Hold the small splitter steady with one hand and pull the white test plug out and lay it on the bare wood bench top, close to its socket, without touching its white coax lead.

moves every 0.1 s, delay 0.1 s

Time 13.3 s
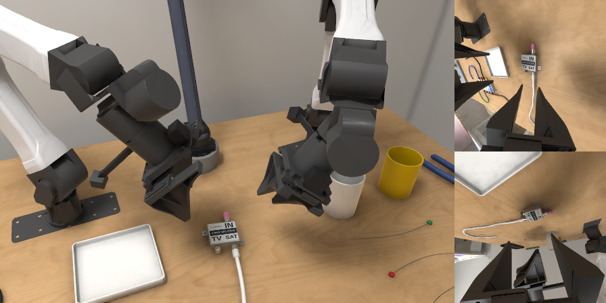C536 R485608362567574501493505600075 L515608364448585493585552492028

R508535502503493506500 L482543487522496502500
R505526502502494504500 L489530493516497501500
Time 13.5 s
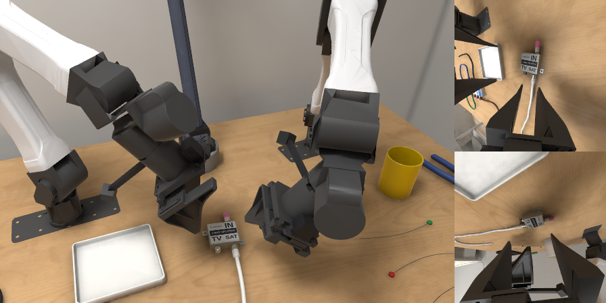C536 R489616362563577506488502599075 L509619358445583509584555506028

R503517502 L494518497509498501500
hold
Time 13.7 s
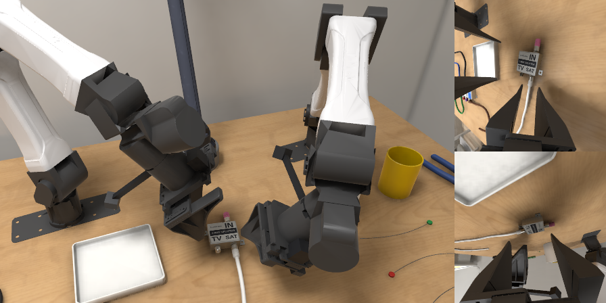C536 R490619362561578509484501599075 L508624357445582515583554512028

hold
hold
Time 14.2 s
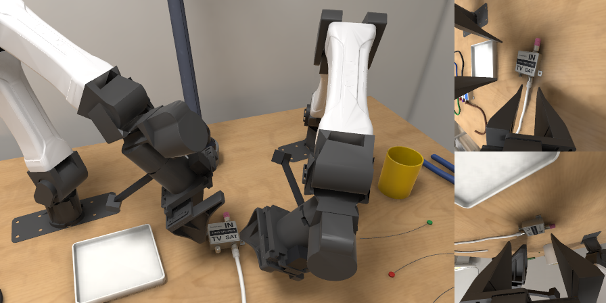C536 R490621363561579509484501599075 L508626357445582516583554513028

R513522505499497498500 L488520501501501498500
R511521504499496498500 L490518501
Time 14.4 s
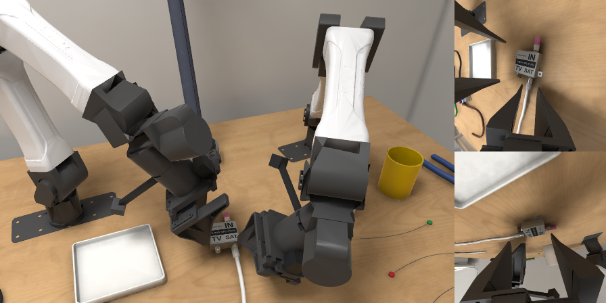C536 R492623363562578510483501599075 L507628357445582516583553513028

R506517503499496499500 L493516501
R503511502
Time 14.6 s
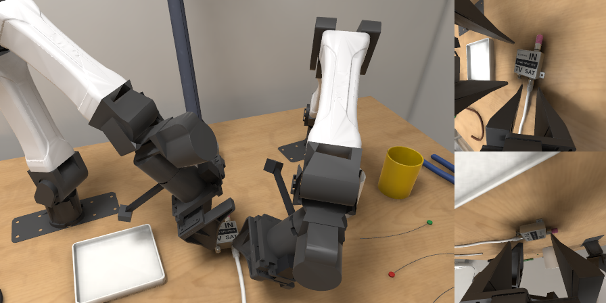C536 R494626364562577510482502598075 L505630356445582516584553513028

L498508500
L498505500500500499500
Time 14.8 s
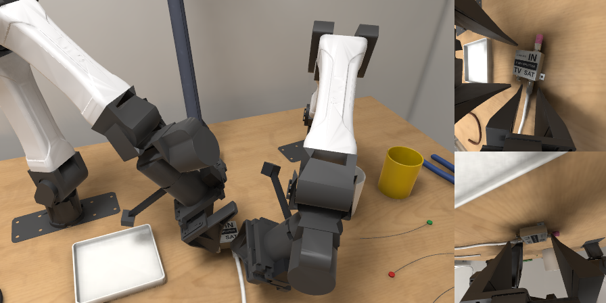C536 R496628364563577511480503598075 L504632357446582517584553513028

hold
hold
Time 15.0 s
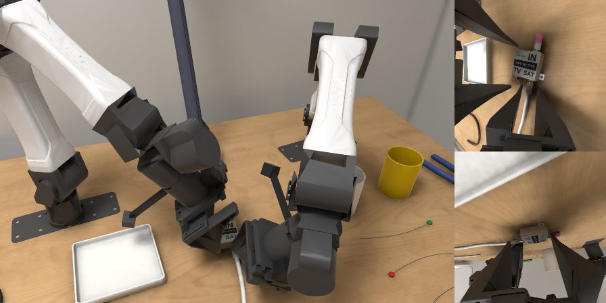C536 R496628364563577510480503598075 L504632357446582517584553513028

R500511504501500500500 L497509502501500498494
R500517505501501500500 L495512503501500498489
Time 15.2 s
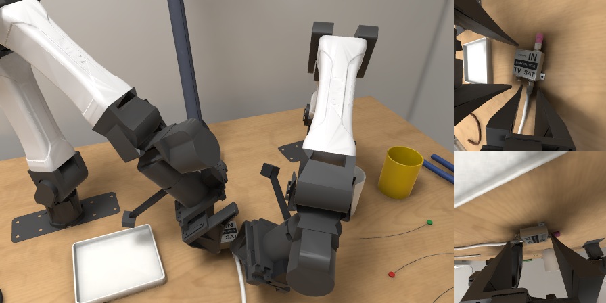C536 R496628364563577510480503598075 L504632356446582517584553513028

R500519504 L495512503
R500515502500501501500 L497511503
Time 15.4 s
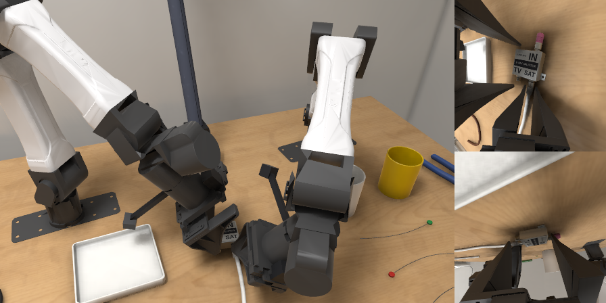C536 R496630364563577511480503598075 L503633356446583517584552513017

R500510501
hold
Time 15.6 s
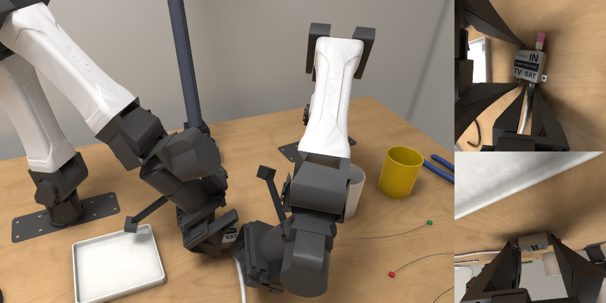C536 R496632365563577510481503598075 L502634356446583517584553512017

hold
R499507501500500500495
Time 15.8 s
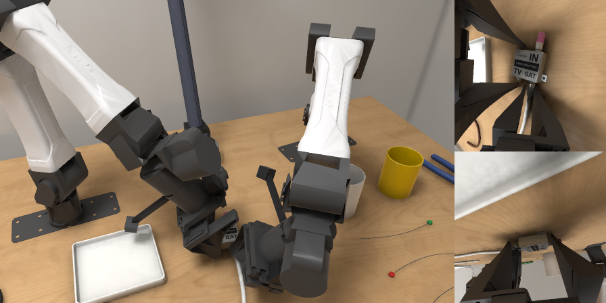C536 R496632365563577510481503598075 L502633356446583517584553512017

hold
hold
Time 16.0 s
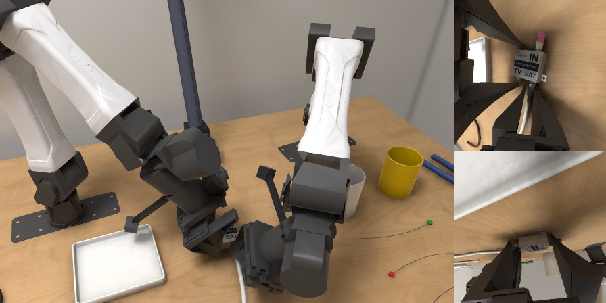C536 R496632364564576510481503598070 L502633356446583517584553512017

hold
R499507502500500501480 L500508503502500499483
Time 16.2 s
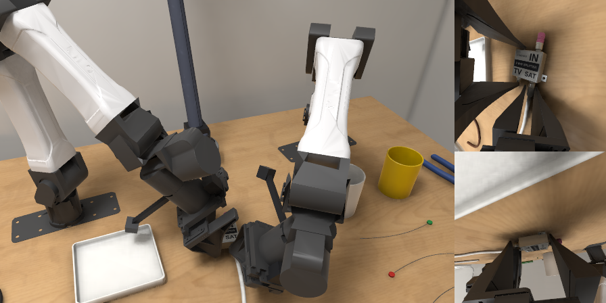C536 R496632365564576510481503598070 L502633356446583517584553512017

hold
hold
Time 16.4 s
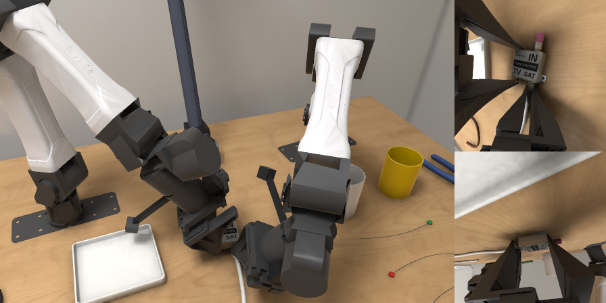C536 R496632365564576510481503598061 L503634356446583517584552512011

L498508503
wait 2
R484515509503499508500 L501504487495499500500
R469524517507499514500 L503500471488498500500
R455532523510498521500 L503499458483498501500
R440540529512498527500 L504498446478497501500
R428546535515497532500 L506496435473496501500
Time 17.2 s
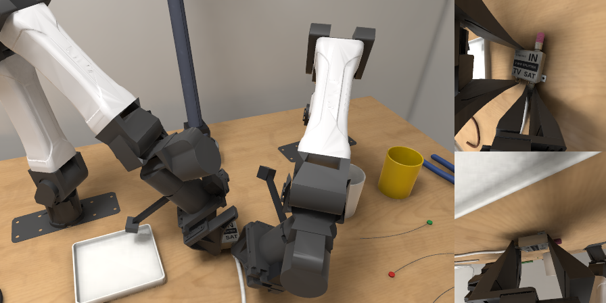C536 R496633365563577511481502598061 L503634356446583516584552513011

R419549539516497536500 L508493425469495501500
R416550542518496538500 L509492420467495502500
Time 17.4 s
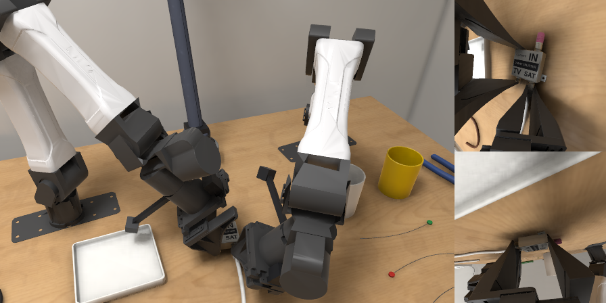C536 R496633365563577511481502598061 L503634355447583516585552513011

R415550544 L510490418466494502500
R415550544 L508492440
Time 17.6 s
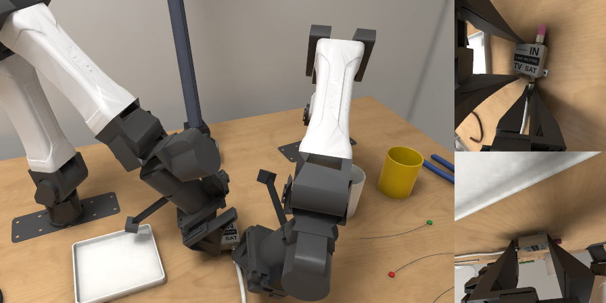C536 R496633365563577511481501598061 L504633348446584507584553509011

hold
R416549542 L499500491495501499500
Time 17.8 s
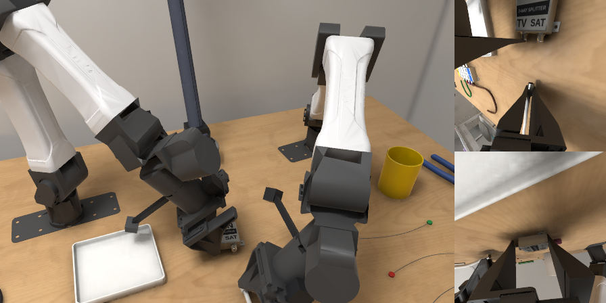C536 R495633366563577511481501598061 L506631337445583492583555503011

hold
R416548542518496537500
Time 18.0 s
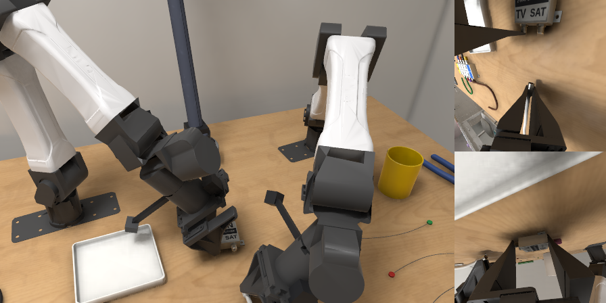C536 R495633366562577512481501598061 L506631335445583489583555502011

L500500493497500500500
R417548541
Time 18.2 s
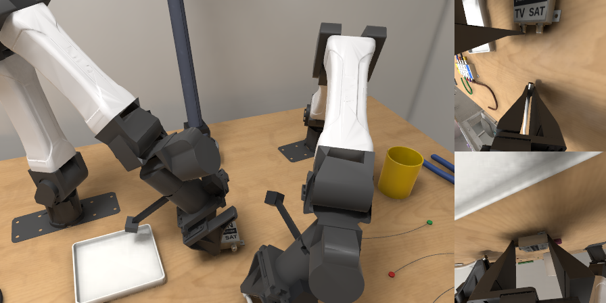C536 R495633366562577512480501598061 L506631335446583489584555501011

hold
R418548540517497537500 L498500496498501500500
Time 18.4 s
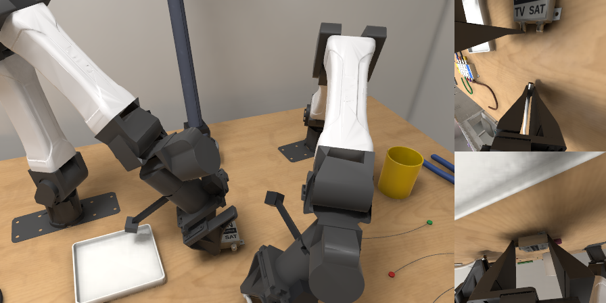C536 R495633366562577512480501598061 L506631334446583488584555501011

R431543533514498531500 L496502506503502500500
R446537524511499525500 L494504518509503501500
R461529517508500518500 L493507527514505501500
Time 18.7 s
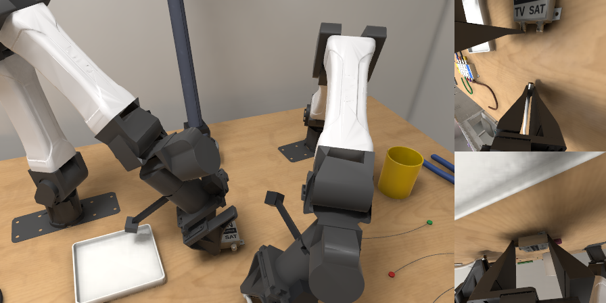C536 R495633366563577512480501598061 L506631335446583489584555501011

R476520511505500512500 L493510530516505500500
R487511505503500506500 L495511526515504500500
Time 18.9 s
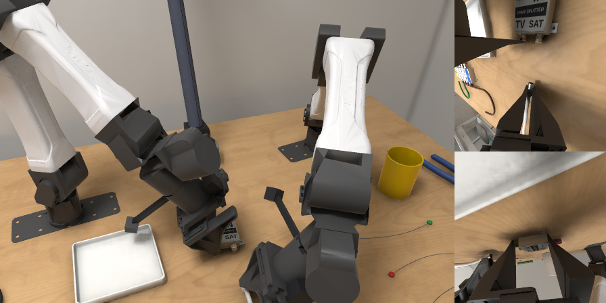C536 R496633365563577511480502598061 L505632339445584497584555504011

R496503501501501502500 L496510520512503500500
R498502500500501501500 L497507512
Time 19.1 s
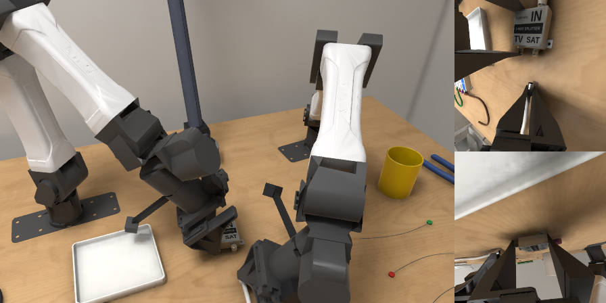C536 R496633365564576510481503598061 L505634344446584506584554508011

R498502501 L498507507504502500500
hold
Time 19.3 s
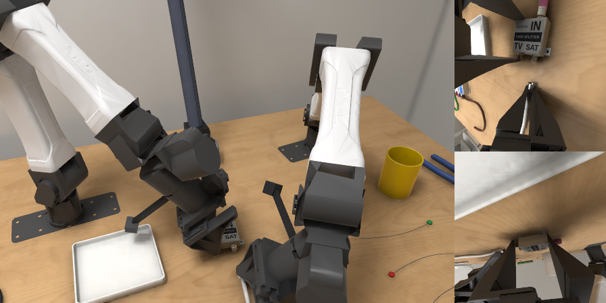C536 R496632365564576510481503598061 L504634346445583509584554509011

hold
hold
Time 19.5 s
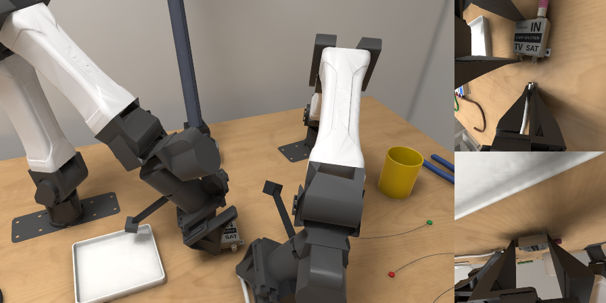C536 R496632365564576510481503598061 L504634346445583510584554509011

R498502502501500501515 L499507504502502500515
hold
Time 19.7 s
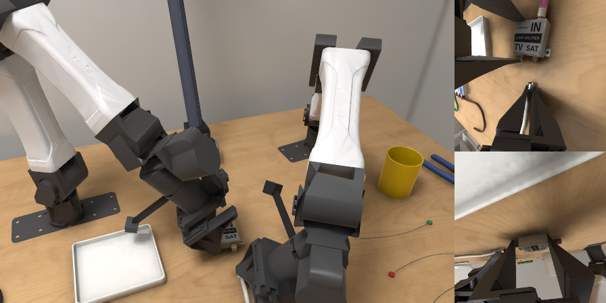C536 R496632365564576510481503598062 L504634346445583510584554509011

R498502502 L501509504
hold
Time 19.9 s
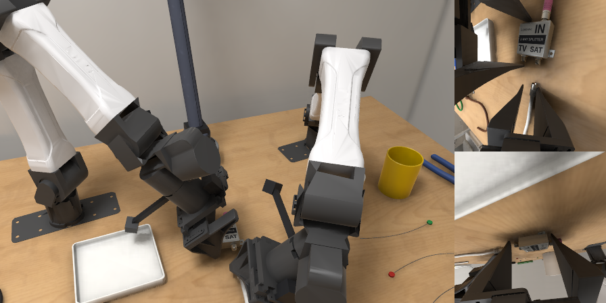C536 R496632365564576510481503598075 L503633346443581510582557509026

R498499502 L505508504
R497491502 L510502505500501497500
R496479503 L514492506498501498500
R494462505 L519478507495501499500
